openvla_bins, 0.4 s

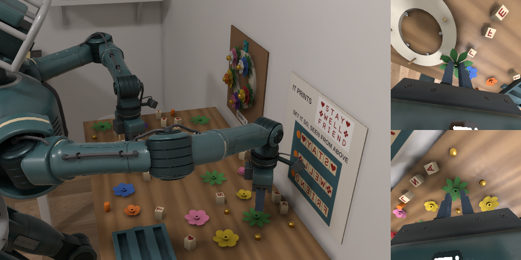R 165 188 1122, -1 88 47, -14 47 -87, 22. L -187 66 1283, -1 88 48, 52 41 -75, 13. Base. Camera 753, 1 -88 -48

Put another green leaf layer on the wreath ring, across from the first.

128 128 128 128 128 128 51 76 105 169 127 110 119 22 128 128 128
